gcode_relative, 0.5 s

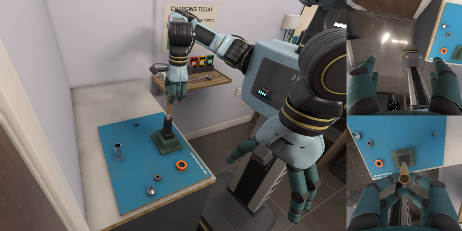R 384 -224 239, -1 -1 -100, -30 -95 1, 15, tips 19 -15 130, 19 16 131, -19 6 130, -19 -5 130. L 457 176 303, 0 0 -100, 0 -100 0, 112, tips 19 66 131, 19 -66 131, -19 -66 131, -19 66 131. Base. Camera 729 237 586, -48 -64 -59, -83 55 7

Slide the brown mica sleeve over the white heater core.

T1 G91 G1 X0.6 Y0.2 Z-19.1 A0.0 B0.0 C0.0 S0.5
